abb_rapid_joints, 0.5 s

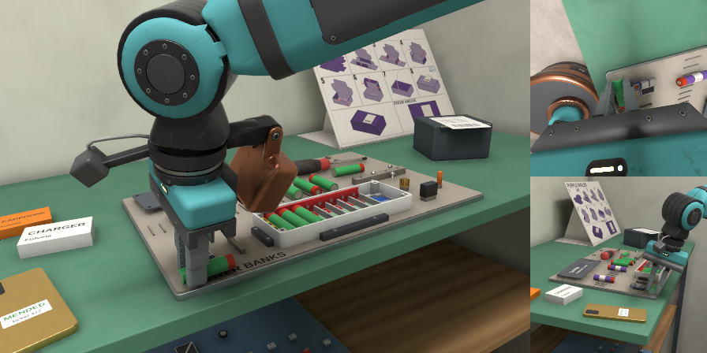R joints -47 -15 123 -11 63 142, 403 310 879, 23 0 -97, 97 -1 23, 16. Camera 25 431 1106, 82 -47 -32, -51 -86 -5
MoveAbsJ [-47.0,-15.1,123.4,-11.3,63.0,141.7], vmax, fine, tool0;
g_MoveTo 16.4;

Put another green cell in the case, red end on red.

MoveAbsJ [-47.0,-15.6,121.3,-11.0,65.6,141.2], vmax, fine, tool0;
g_MoveTo 0.1;
